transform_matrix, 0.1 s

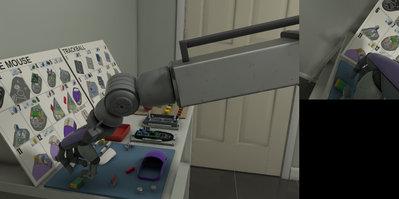R 747 332 27, 0 -1 -100, 100 9 0, 5, tips 18 30 104, 18 65 105, 6 36 87, -8 31 78, -18 32 70. Base. Camera 338 726 371, 48 -83 -29, -87 -50 1
matrix: -0.085 0.996 0.004 0.747 0.996 0.085 -0.005 0.332 -0.006 0.003 -1.000 0.027; gripper: 0.005; thumb: 0.018 0.030 0.104; index: 0.018 0.065 0.105; middle: 0.006 0.036 0.087; ring: -0.008 0.031 0.078; little: -0.018 0.032 0.070
base: 0.000 0.000 0.000

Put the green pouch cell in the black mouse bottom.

matrix: -0.085 0.996 0.003 0.747 0.996 0.085 -0.005 0.334 -0.006 0.003 -1.000 0.017; thumb: 0.018 0.031 0.104; index: 0.018 0.064 0.105; ring: -0.008 0.031 0.077; little: -0.018 0.032 0.071
